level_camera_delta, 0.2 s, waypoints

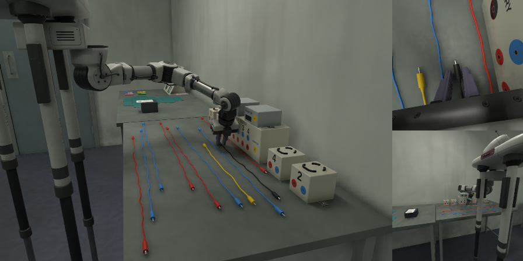R 108 404 1142, -12 91 40, 96 0 27, 20. Base. Camera 1239, 0 29 96, 100 1 0

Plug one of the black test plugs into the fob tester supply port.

R500500500500500500480 B500500500
